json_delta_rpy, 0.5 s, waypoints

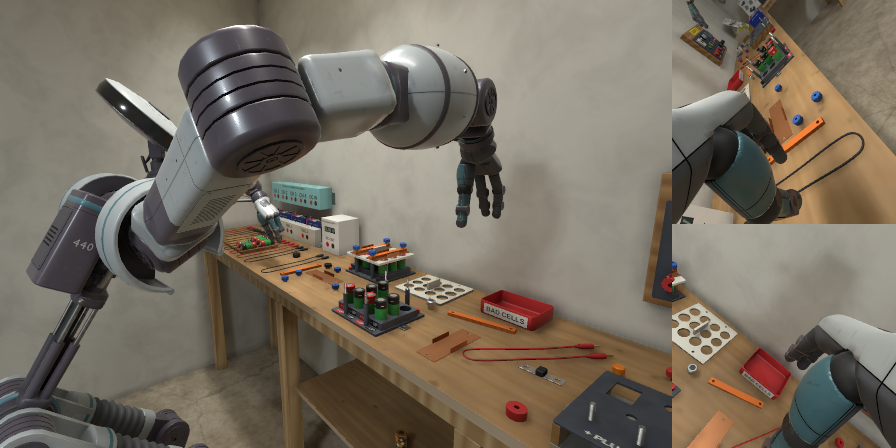R 582 -636 312, 0 0 -100, 100 0 0, 119, tips 21 -14 152, 30 130 154, 6 130 155. L 661 220 112, 21 -12 -97, 15 98 -9, 22, tips 21 -29 153, 22 -87 155, 9 -54 92. Base. Camera -193 -966 464, 70 69 -20, 70 -72 -3

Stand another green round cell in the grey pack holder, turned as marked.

{"right": {"position": {"x": 0.1, "y": -0.3, "z": -0.6}, "rotation": {"roll": -0.1, "pitch": 0.2, "yaw": 0.0}}, "left": {"position": {"x": 11.4, "y": 201.5, "z": -17.5}, "rotation": {"roll": -5.0, "pitch": -19.0, "yaw": 1.9}, "thumb": {"thumb_x": 0.3, "thumb_y": -0.3, "thumb_z": 0.0}, "index": {"index_x": -0.3, "index_y": 0.5, "index_z": -0.1}, "middle": {"middle_x": 0.0, "middle_y": -0.1, "middle_z": 0.2}}}
